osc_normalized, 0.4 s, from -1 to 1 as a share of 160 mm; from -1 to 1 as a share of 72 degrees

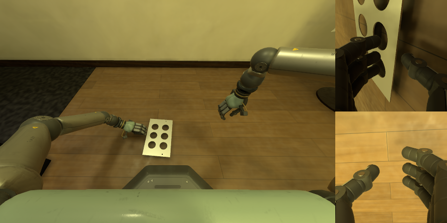R 498 -329 317, 0 -1 -100, -2 100 -1, 31, tips 0 -25 145, 23 23 147, 0 23 147, -23 23 147. L 523 184 56, -7 -80 -59, 5 59 -80, 28, tips 0 23 145, 23 -22 147, 0 -22 147, -23 -22 147. Base. Head 0 52. Camera 128 0 810, 62 0 -79, 0 -100 0

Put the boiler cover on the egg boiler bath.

[0.000, 0.000, 0.000, 0.000, 0.000, 0.000, 0.51, 0.000, 0.000, 0.000, 0.000, 0.000, 0.000, 0.000, 0.000, 0.000, 0.000, 0.000, 0.000, -0.017, -0.109, -0.116, -0.001, -0.006, 0.003, 0.55, 0.000, 0.000, 0.000, 0.000, 0.000, 0.000, 0.000, 0.000, 0.000, 0.000, 0.000, 0.000, 0.000, 0.000, 0.000, 0.000, 0.000]
